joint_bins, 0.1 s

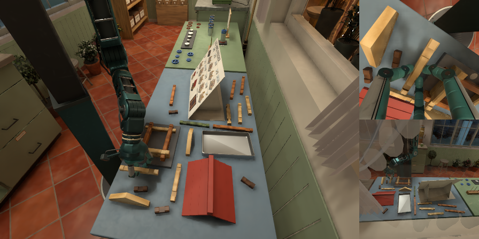R joints 102 -6 87 -28 -49 -134, -25 -296 58, -1 -1 -100, 71 71 -1, 21, tips 0 -22 153, 14 8 152, -16 9 151. Torso joints 813. Base. Camera -83 -674 666, 39 58 -71, 82 -58 -3

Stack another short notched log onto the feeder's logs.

114 118 145 123 115 138 10 128 128 128 129 128 128 128 128 128 128 128 128 128
